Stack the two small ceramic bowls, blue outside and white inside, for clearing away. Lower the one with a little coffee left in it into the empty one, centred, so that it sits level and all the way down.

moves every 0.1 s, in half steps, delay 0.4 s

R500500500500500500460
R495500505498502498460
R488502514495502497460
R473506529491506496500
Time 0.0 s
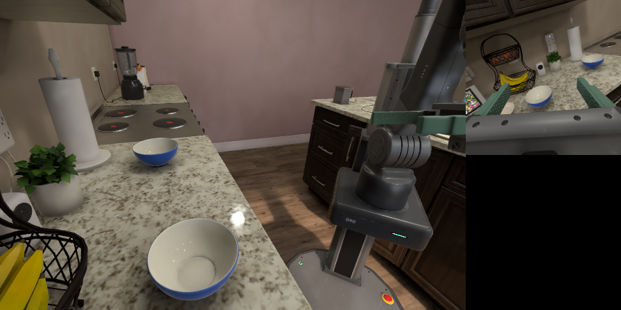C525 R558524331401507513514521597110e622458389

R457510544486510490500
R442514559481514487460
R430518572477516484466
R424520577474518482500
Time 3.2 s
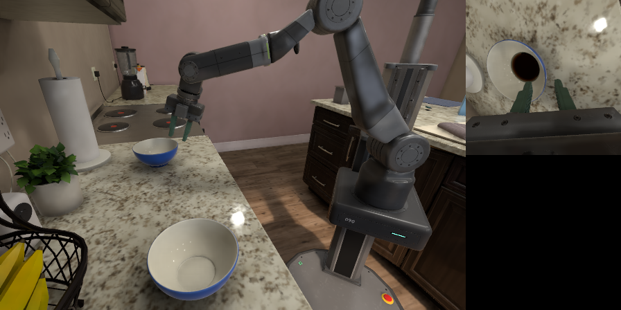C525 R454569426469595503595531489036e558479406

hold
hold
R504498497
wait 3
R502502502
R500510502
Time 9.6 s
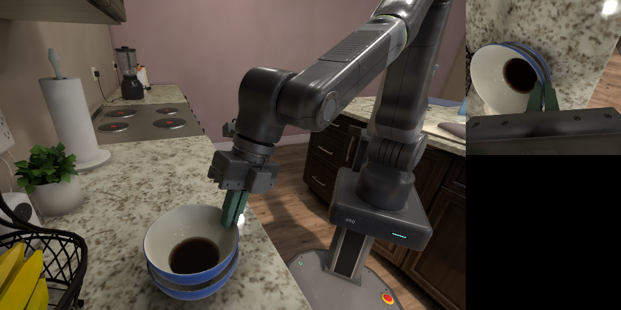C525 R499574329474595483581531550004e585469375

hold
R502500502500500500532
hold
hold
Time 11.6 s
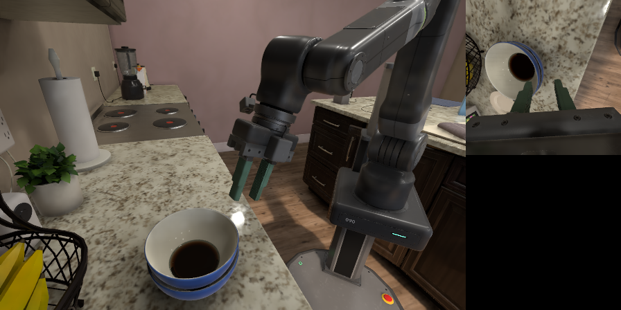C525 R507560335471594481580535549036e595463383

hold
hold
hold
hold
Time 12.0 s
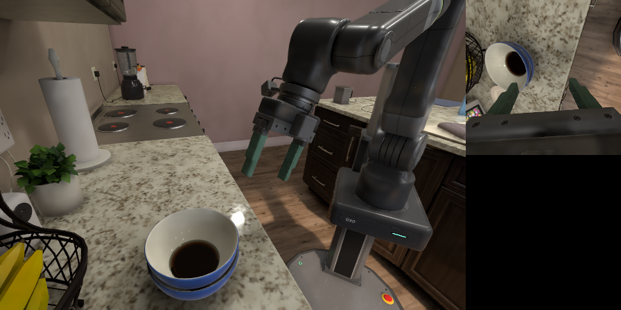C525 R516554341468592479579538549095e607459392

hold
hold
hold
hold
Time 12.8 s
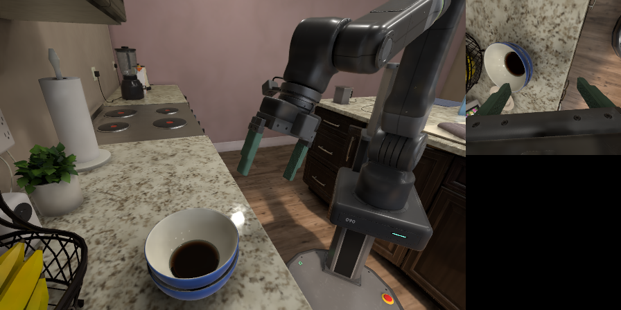C525 R516554341469593480579537549110e608459393

hold
hold
hold
hold
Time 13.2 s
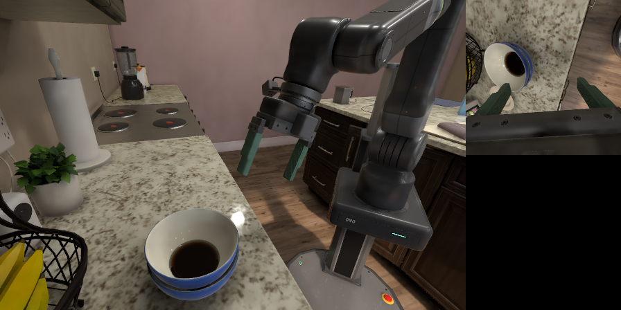C525 R516554341469593480579537549110e607459393

done
